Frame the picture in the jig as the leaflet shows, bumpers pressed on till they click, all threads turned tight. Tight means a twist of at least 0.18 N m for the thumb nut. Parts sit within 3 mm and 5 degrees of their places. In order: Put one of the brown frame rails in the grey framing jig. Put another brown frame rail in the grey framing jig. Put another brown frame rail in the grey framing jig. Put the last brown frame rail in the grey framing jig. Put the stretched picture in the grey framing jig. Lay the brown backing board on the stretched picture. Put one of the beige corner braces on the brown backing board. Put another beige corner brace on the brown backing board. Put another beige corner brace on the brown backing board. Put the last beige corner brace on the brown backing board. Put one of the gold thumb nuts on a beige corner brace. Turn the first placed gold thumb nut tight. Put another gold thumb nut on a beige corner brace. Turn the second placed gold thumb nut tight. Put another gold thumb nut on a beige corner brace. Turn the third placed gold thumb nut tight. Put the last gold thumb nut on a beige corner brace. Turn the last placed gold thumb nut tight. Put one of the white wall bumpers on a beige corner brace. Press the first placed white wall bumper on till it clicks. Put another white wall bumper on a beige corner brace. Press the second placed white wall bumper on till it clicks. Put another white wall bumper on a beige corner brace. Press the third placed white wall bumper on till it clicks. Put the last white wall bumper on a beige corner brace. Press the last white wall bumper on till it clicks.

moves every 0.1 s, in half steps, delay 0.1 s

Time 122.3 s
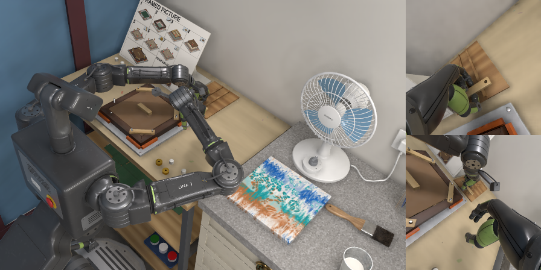C544 R513768539500600499542501591033t515523624i523571625m506571625r490540566l479539560e541739453 L524794594500600500430499428009t518470607i518436608m506457574r490460566l479461560e430748572

Lt500499500
Lt499502499i500501499
Lt500499498i501502498m500500499r500500499l500500499
Lt500496498i501504497m500500497r500500497l500500497
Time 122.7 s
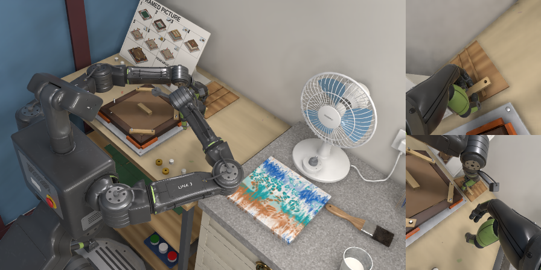C544 R513768539500600500542501591033t515523624i523571625m506571625r490540566l479539560e541739453 L524794594500600500430499428008t517471607i518439609m506457574r490460566l479461560e430748572

Lt501495498l501500497
Lt501494499i501506498m500500497r500500497
Lm500500497r500500497l501499498
L498496499t500495498i501507497m500500497l501500498
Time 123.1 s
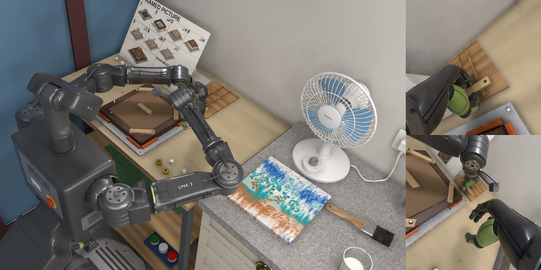C544 R513768539500600499542501591033t515523624i523571625m506571625r490540566l479539560e541739453 L524795595500600500430499428006t518469606i518439608m506457571r490460563l479461557e430748572

L498490499m500500497r500500497l500500498
L496480499501502498500m500500497l500500498
L488458496501504498500m500500497r500499497l500500498
L477438494500506500500
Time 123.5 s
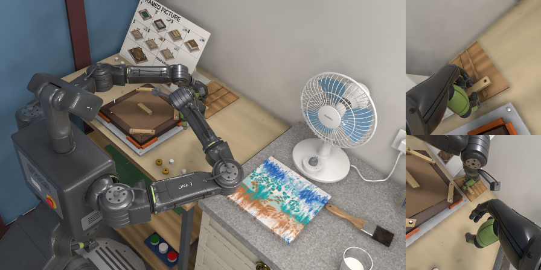C544 R513768539500600499542501591033t515523624i523571625m506571625r490540566l479539560e541739453 L524793594500600500430500429006t518468606i518439608m506457567r490460559l479460554e429747572

L453426488499512502500m500499498l500499498e454462522
L431426481500518500500m500499498r499499498
L406440477500524500500
L392456473499528502500
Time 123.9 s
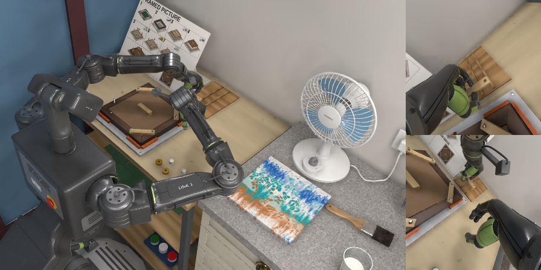C544 R513768539500600499542501591033t515523624i523571625m506571625r490540566l479539560e541739453 L515779592500600500424500435006t518468606i518439608m506456564r490459557l479459552e419740577

L383474471499532502500i501508496m500499499r500498499l500499499
L380484468499534502500e378504518
L378494467497534500500e374504507
L376498466497532500500
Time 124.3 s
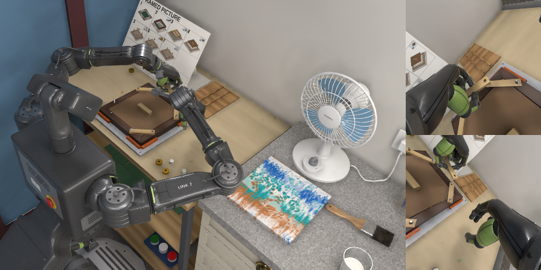C544 R513768539500600499542501591033t515523624i523571625m506571625r490540566l479539560e541739453 L491772587500600501411501454006t518468606i518439608m506455562r490457556l478458551e394740583

L376504466499532502500
L378506467499534502500
L378514467498534503500
L385518468499532502500
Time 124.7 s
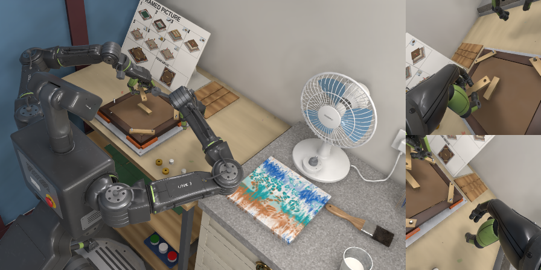C544 R513768539500600499542501591033t515523624i523571625m506571625r490540566l479539560e541739453 L461773580501600501402501480006t518468606i518439608m506455562r490457556l478458551e360743578

L400522472499528502500
L421524478497522500500
L450522483497514500500
L473518492499508502500
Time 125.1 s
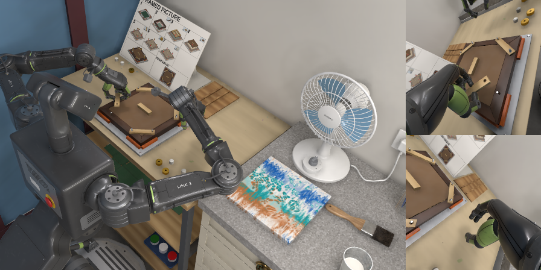C544 R512767539500600499542501591033t515523624i523571625m506571625r490540566l479539560e541739453 L443777575501600500400501497006t518468606i518439608m506455562r490457556l478458551e344744571

L491510495
L497502498
hold
hold
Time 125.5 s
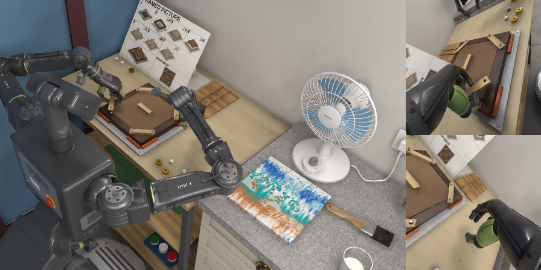C544 R513768539500600499542501591033t515523624i523571625m506571625r490540566l479539560e541739453 L439780574500600500400500500006t518468606i518439608m506455562r490457556l478458551e341744568

hold
hold
L502498497
Lt500496499
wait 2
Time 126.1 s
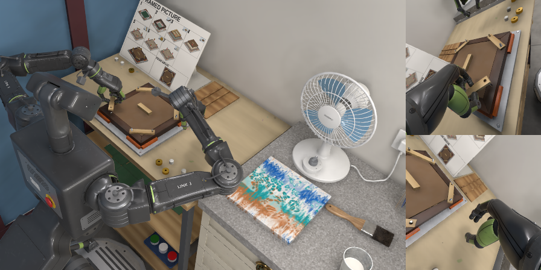C544 R513768539500600499542501591033t515523624i523571625m506571625r490540566l479539560e541739453 L439780574500600499400500500007t518468606i518439608m506455562r490457556l478458551e341744568

L500500497501502496500
L500502497501504493500
L500504497502504491500
L501504498502502491500
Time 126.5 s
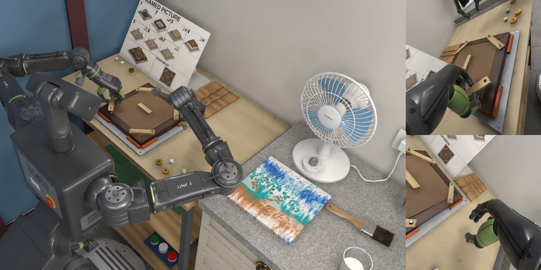C544 R513768539500600499542501591033t515523624i523571625m506571625r490540566l479539560e541739453 L439781574504600500400504502007t518468606i518439608m506455562r490457556l478458551e339744567

L501504498
L501506496
L501508496
L500508497
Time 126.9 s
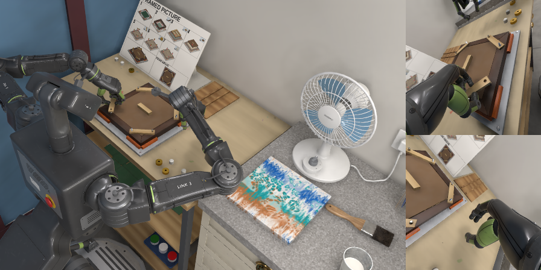C544 R513768539500600499542501591033t515523624i523571625m506571625r490540566l479539560e541739453 L440783574507600500400507503007t518468606i518439608m506455562r490457556l478458551e338745566

L500508497
L500510497
L500512497
L500512497
